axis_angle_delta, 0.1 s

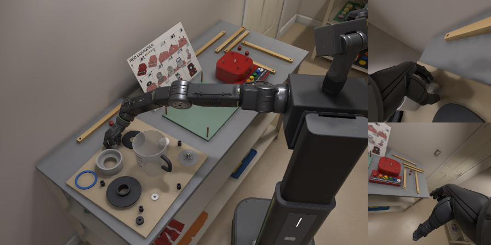R 449 -153 1286, 0 0 -100, 94 35 0, 81, tips 13 -10 103, 18 89 104, 3 90 105, -11 90 102, -24 88 86. L 67 835 871, -25 -2 -97, 60 -79 -14, 34, tips 13 -16 105, 20 -62 105, 5 -63 105, -8 -34 56, -18 -33 50. Base. Camera -821 391 2051, 67 9 -74, 11 -99 -1

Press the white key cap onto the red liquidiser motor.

right rotation: 0.99 0.11 0.01 0.1; thumb: 0.0 0.0 0.0; index: 0.0 0.0 0.0; ring: 0.0 0.0 0.0
left position: 0.0 -0.3 0.1; thumb: 0.0 0.0 0.0; index: 0.0 0.0 0.0; middle: 0.0 0.0 0.0; ring: 0.0 0.0 0.0; little: 0.0 0.0 -0.1
base: 0.0 0.0 0.0
